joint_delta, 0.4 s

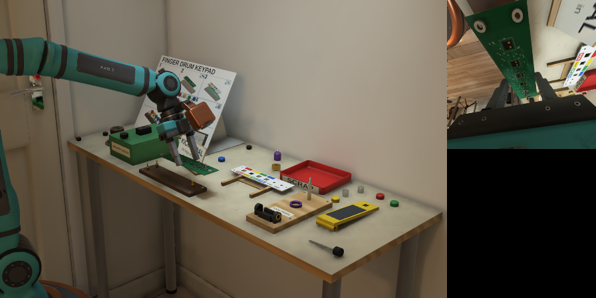R joints 19 -8 119 -30 66 89, 511 -265 89, -5 -46 -88, 99 -12 0, 55. Base. Camera -677 -1452 737, 71 62 -35, 66 -75 -1

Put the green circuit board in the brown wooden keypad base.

R428484536502519572490 B500500500
